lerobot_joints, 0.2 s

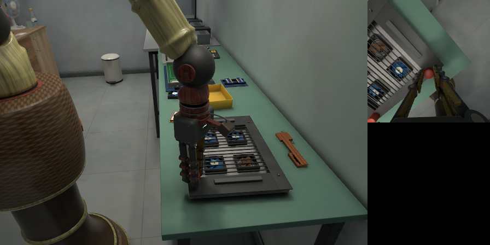R joints 52 31 32 82 0 35 -167, 406 -481 59, 0 0 -100, -91 -42 0, 27. Torso joints 311. Camera 164 -875 493, 41 75 -52, 87 -49 -3
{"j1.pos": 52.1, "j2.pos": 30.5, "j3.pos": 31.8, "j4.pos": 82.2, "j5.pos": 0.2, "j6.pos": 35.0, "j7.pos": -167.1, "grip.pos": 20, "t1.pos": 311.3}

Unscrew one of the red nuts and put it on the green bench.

{"j1.pos": 52.0, "j2.pos": 30.3, "j3.pos": 31.7, "j4.pos": 82.3, "j5.pos": 0.2, "j6.pos": 35.4, "j7.pos": -172.0, "grip.pos": 17, "t1.pos": 311.4}
